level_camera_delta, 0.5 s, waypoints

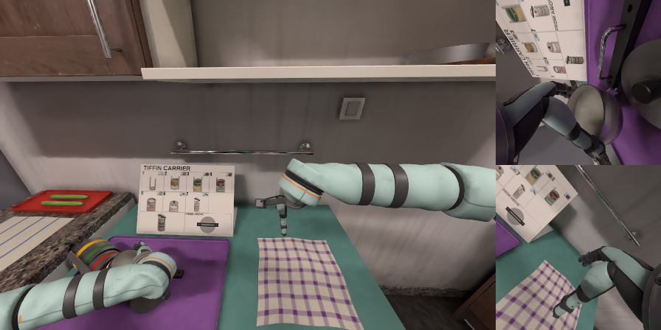R 91 332 353, 0 100 0, 4 0 100, 81, tips 13 -10 103, 18 89 104, 3 90 105. L -361 486 315, -82 58 -6, 13 8 -99, 81, tips 14 13 102, 18 -95 100, 4 -93 104. Base. Camera 578, 0 43 90, 100 1 0

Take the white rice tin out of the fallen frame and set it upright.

L534462517500500500499t496481503i500516505m500513502 B500500500
